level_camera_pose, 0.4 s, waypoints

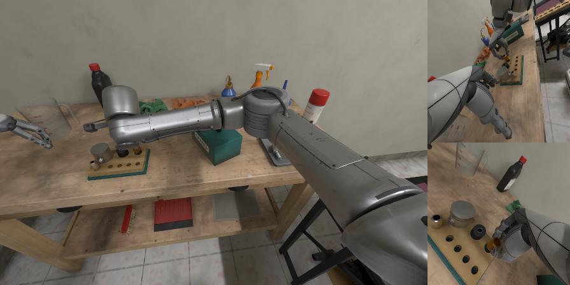R -280 415 454, 0 100 0, -44 0 90, 17, tips 16 32 134, 26 67 136, 6 65 135, -12 47 60. L -533 344 330, 0 100 1, -73 1 -68, 104, tips 9 10 133, 25 -112 135, 6 -113 135, -11 -113 131. Base. Head -8 42. Camera 646, 0 67 74, 100 0 0
R430604363500600500456500590017t500500500i500500500m500500500r500500500 L367586333500600501427501432104t500500500i500500500m500500500r500500500 B500500500 E500500

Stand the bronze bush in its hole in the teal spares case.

R430605363500600500456500590003t500518495i497487496m500493497
